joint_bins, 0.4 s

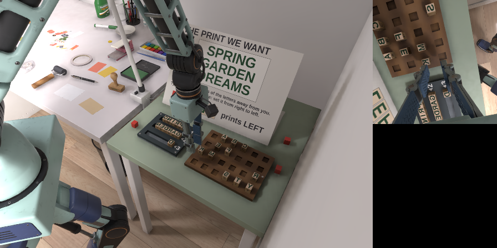R joints -11 37 14 118 -33 27 -83, 442 141 70, 8 -8 -99, -71 -70 0, 28. Torso joints 355. Base. Camera 316 -364 673, 14 69 -71, 98 -21 -1

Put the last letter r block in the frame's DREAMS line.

169 149 137 84 131 151 80 52 128 128 128 128
